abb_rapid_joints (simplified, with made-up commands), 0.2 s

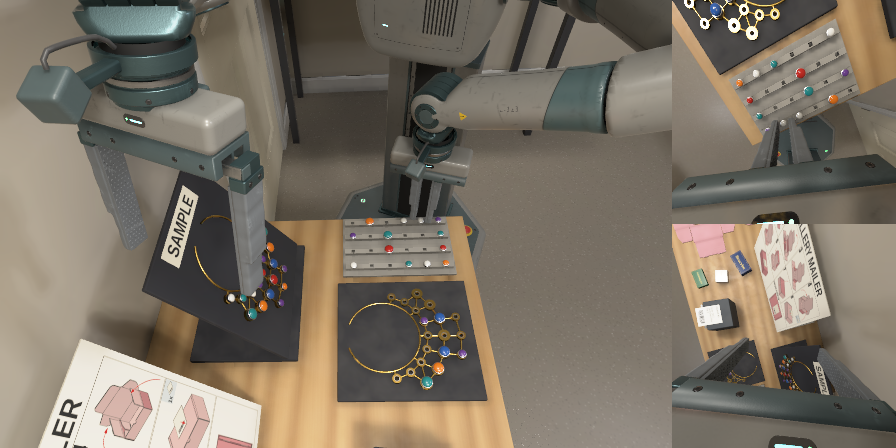R joints 102 0 -67 41 71 -103 38, 808 -31 352, 25 0 -97, 0 -100 0, 128. L joints 103 29 -120 134 81 -65 109, 413 117 33, 0 0 -100, 8 -100 0, 18. Torso joints 707. Base. Camera 961 211 697, -55 -28 -79, -40 91 -5
T_ROB_R: MoveAbsJ [102.5,0.3,-67.0,41.3,71.0,-103.3,38.2], v10, fine, tool0;
T_ROB_R: g_MoveTo 128.0;
T_ROB_L: MoveAbsJ [102.9,28.5,-119.7,134.3,81.4,-65.5,109.3], v10, fine, tool0;
T_ROB_L: g_MoveTo 18.3;
Set_torso [707.2];
Set_base [0.0,0.0,0.0];

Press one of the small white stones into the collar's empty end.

T_ROB_L: MoveAbsJ [102.8,28.6,-119.7,134.2,81.5,-65.4,109.1], v10, fine, tool0;
Set_base [-0.1,-0.2,0.0];
